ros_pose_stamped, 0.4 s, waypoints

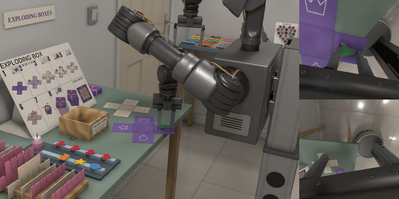R 393 -362 272, 0 0 -100, -95 -32 0, 110. L 326 35 25, 0 0 -100, -91 -41 0, 38. Base. Camera -158 1318 653, 37 -86 -36, -91 -42 5
right_pose: {position: {x: 0.3935, y: -0.3622, z: 0.2725}, orientation: {x: -0.813, y: 0.582, z: 0.000, w: 0.002}}
right_gripper: {position: 0.1100}
left_pose: {position: {x: 0.3258, y: 0.0347, z: 0.0252}, orientation: {x: 0.839, y: -0.543, z: 0.002, w: 0.001}}
left_gripper: {position: 0.0380}
base: {forward: 0.0000, left: 0.0000, turn_left: 0.000}

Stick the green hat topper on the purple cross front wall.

right_pose: {position: {x: 0.3935, y: -0.3617, z: 0.2727}, orientation: {x: -0.816, y: 0.578, z: -0.001, w: 0.002}}
left_pose: {position: {x: 0.3268, y: 0.0383, z: 0.0131}, orientation: {x: 0.840, y: -0.543, z: 0.004, w: 0.001}}
left_gripper: {position: 0.0350}
base: {forward: 0.0002, left: 0.0000, turn_left: 0.000}
